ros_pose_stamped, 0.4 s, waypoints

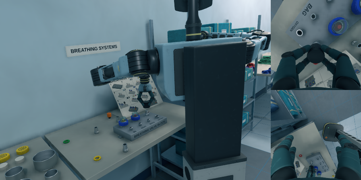R 434 -242 295, 0 0 -100, -99 -13 0, 112, tips 19 -66 131, 19 66 131, -19 66 131, -19 -66 131. L 432 152 128, 0 0 -100, 22 98 0, 23, tips 19 19 130, 19 -20 130, -19 -21 131, -19 20 130. Base. Camera -715 357 525, 96 -12 -25, -15 -99 -9
right_pose: {position: {x: 0.4340, y: -0.2422, z: 0.2946}, orientation: {x: 0.751, y: -0.660, z: 0.000, w: 0.000}}
right_gripper: {position: 0.1117}
right_thumb: {thumb_x: 0.0186, thumb_y: -0.0659, thumb_z: 0.1311}
right_index: {index_x: 0.0186, index_y: 0.0657, index_z: 0.1312}
right_middle: {middle_x: -0.0186, middle_y: 0.0657, middle_z: 0.1312}
right_ring: {ring_x: -0.0186, ring_y: -0.0657, ring_z: 0.1312}
left_pose: {position: {x: 0.4315, y: 0.1519, z: 0.1282}, orientation: {x: -0.108, y: -0.994, z: -0.002, w: 0.002}}
left_gripper: {position: 0.0229}
left_thumb: {thumb_x: 0.0192, thumb_y: 0.0191, thumb_z: 0.1301}
left_index: {index_x: 0.0186, index_y: -0.0200, index_z: 0.1304}
left_middle: {middle_x: -0.0186, middle_y: -0.0208, middle_z: 0.1307}
left_ring: {ring_x: -0.0186, ring_y: 0.0204, ring_z: 0.1305}
base: {forward: 0.0000, left: 0.0000, turn_left: 0.000}

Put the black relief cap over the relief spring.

right_pose: {position: {x: 0.4341, y: -0.2422, z: 0.2945}, orientation: {x: 0.751, y: -0.660, z: 0.000, w: 0.000}}
left_pose: {position: {x: 0.4324, y: 0.1543, z: 0.1039}, orientation: {x: -0.108, y: -0.994, z: -0.002, w: 0.002}}
left_gripper: {position: 0.0082}
left_thumb: {thumb_x: 0.0187, thumb_y: 0.0053, thumb_z: 0.1251}
left_index: {index_x: 0.0186, index_y: 0.0006, index_z: 0.1221}
left_middle: {middle_x: -0.0186, middle_y: 0.0023, middle_z: 0.1214}
left_ring: {ring_x: -0.0186, ring_y: -0.0015, ring_z: 0.1215}
base: {forward: -0.0001, left: -0.0001, turn_left: 0.000}
